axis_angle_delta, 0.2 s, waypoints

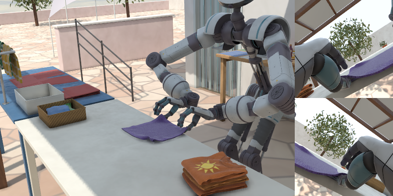R 609 -105 36, 82 2 -57, 57 0 82, 29, tips 21 34 153, 29 84 154, 6 82 154. L 604 109 36, 82 0 -58, -58 1 -82, 29, tips 22 -32 153, 29 -80 155, 6 -82 154. Base. Camera 1618 1519 747, -47 -83 -30, -86 51 -5

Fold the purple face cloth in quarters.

right position: -0.2 0.0 -0.3; gripper: 2.1; thumb: 0.0 0.4 0.0; index: 0.0 -0.4 0.0; middle: 0.0 -0.5 0.0
left position: -0.3 0.0 -0.3; gripper: 1.9; thumb: 0.0 -0.5 0.0; index: 0.0 0.6 0.0; middle: 0.0 0.5 0.0
base: 0.0 0.0 0.0
